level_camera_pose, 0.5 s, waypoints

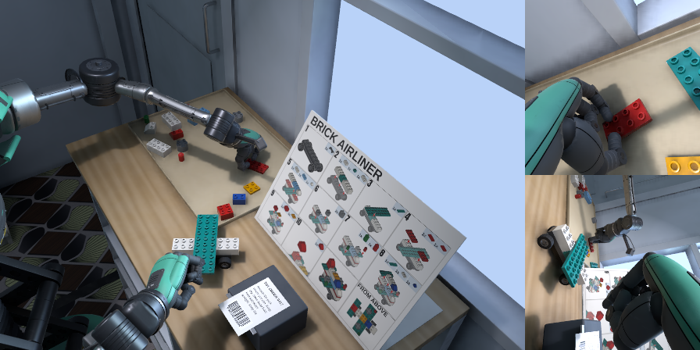R -118 754 509, 59 71 38, -19 -34 92, 0, tips 21 44 80, 17 48 125, 6 44 75, -10 40 66, -22 39 60. L -34 881 966, -1 100 0, -51 0 -86, 7, tips 17 -31 106, 18 -62 107, 6 -44 64, -9 -40 58, -21 -40 52. Base. Camera 1717, 0 69 72, 100 0 0
R471689377559571538481466592000t500500500i500500500m500500500r500500500l500500500 L491720491499600500449500414007t500500500i500500500m500500500r500500500l500500500 B500500500

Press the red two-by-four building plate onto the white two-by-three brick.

L487705480499600500419499441000t501496498i501504498m500499498r499498498l500499499
